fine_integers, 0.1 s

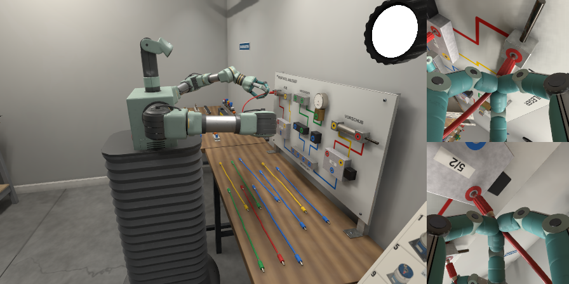R 606 157 227, 75 64 -16, -66 73 -18, 0, tips 0 -7 133, 8 3 136, -7 2 136. L 617 208 378, 76 -52 -39, 65 54 54, 0, tips 0 6 134, 8 -3 133, -8 -4 134. Base. Camera 87 -1056 610, 16 92 -35, 98 -18 -4
60644,15669,22738,-7521,15757,3830,0,0,-695,13314,846,254,13579,-712,200,13557,61692,20844,37825,11343,16179,197,7,0,632,13355,764,-349,13287,-836,-426,13362,0,0,0

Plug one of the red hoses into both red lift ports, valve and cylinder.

61436,15344,22802,-7662,15823,3991,2849,0,1283,11381,-2322,-1379,9898,2378,-1339,10019,62406,20747,37597,11103,16134,477,2258,0,-1382,11374,-1986,1123,10291,1957,1142,10313,-21,-1,1
